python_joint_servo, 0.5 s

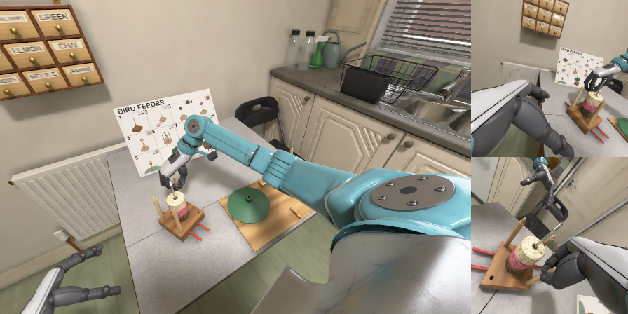R joints 54 30 -31 69 76 -80 -61, 570 -222 875, 4 2 -100, 26 97 3, 1, tips 16 39 124, 21 52 125, 4 57 126. L joints 11 18 -22 117 40 -52 46, 454 32 895, 0 -82 -57, -100 0 0, 96, tips 15 12 123, 21 -106 124, 4 -106 125. Torso joints 304. Base. Head -45 41. Camera 129 -60 1369, 54 -54 -65, -70 -71 0
right.servo_j([0.936, 0.525, -0.550, 1.202, 1.325, -1.401, -1.068])
right.gripper.move(0.001)
right.move_thumb(0.016, 0.039, 0.124)
right.move_index(0.021, 0.052, 0.125)
right.move_middle(0.004, 0.057, 0.126)
left.servo_j([0.190, 0.317, -0.384, 2.038, 0.691, -0.908, 0.809])
left.gripper.move(0.096)
left.move_thumb(0.015, 0.012, 0.123)
left.move_index(0.021, -0.106, 0.124)
left.move_middle(0.004, -0.106, 0.125)
torso.move(0.304)
base.move(0.000, 0.000, 0.000)
head.move(-0.782, 0.707)

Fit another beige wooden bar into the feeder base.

right.servo_j([0.932, 0.523, -0.550, 1.196, 1.323, -1.395, -1.076])
right.gripper.move(0.000)
right.move_thumb(0.016, 0.044, 0.122)
right.move_index(0.021, 0.050, 0.123)
right.move_middle(0.004, 0.053, 0.123)
head.move(-0.780, 0.708)
